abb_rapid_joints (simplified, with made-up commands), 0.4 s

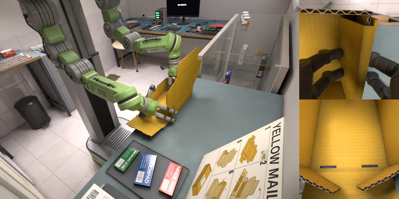R joints 9 6 51 37 84 -121 39, 568 -104 31, 2 67 -74, 100 -4 0, 126, tips 18 -93 134, 18 92 134, -18 91 135, -18 -91 136. L joints -11 0 58 47 39 -120 -40, 575 107 29, 14 0 -99, 3 100 1, 21, tips 19 21 145, 18 -16 144, -18 -15 143, -18 21 145. Torso joints 736. Base. Camera 895 -583 544, -48 63 -61, 83 54 -10
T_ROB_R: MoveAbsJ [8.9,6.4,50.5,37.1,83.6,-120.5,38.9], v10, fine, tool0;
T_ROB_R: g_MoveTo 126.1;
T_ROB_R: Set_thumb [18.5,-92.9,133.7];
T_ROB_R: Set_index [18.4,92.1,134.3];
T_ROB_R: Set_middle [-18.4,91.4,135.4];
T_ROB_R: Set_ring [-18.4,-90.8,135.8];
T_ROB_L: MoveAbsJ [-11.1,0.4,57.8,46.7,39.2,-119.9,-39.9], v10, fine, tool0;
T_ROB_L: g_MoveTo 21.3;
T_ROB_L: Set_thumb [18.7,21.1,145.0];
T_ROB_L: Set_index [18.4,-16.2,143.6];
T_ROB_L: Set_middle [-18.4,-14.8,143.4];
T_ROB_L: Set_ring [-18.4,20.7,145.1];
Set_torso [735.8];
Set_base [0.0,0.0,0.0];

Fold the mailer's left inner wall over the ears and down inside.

T_ROB_R: MoveAbsJ [7.6,6.1,50.4,37.4,82.8,-119.6,39.0], v20, fine, tool0;
T_ROB_R: Set_thumb [18.2,-89.9,135.7];
T_ROB_R: Set_index [18.4,89.2,137.3];
T_ROB_R: Set_middle [-18.4,88.9,136.4];
T_ROB_R: Set_ring [-18.4,-88.9,136.7];
T_ROB_L: MoveAbsJ [-10.7,0.3,57.8,46.7,40.0,-119.7,-40.5], v10, fine, tool0;
T_ROB_L: g_MoveTo 1.8;
T_ROB_L: Set_thumb [18.7,7.6,140.0];
T_ROB_L: Set_index [18.4,-2.3,138.2];
T_ROB_L: Set_middle [-18.4,-4.9,139.6];
T_ROB_L: Set_ring [-18.4,-0.4,136.9];
